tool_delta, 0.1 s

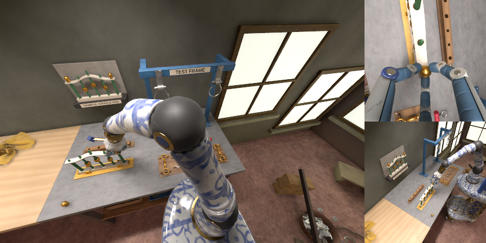R -337 554 339, -39 91 16, 37 -1 93, 17, tips 0 -16 146, 14 8 146, -15 9 146. Base. Camera 728, 1 71 70, 100 -2 0

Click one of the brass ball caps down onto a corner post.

R499500501500500500485t500510495i486491492m514493492 B500500500
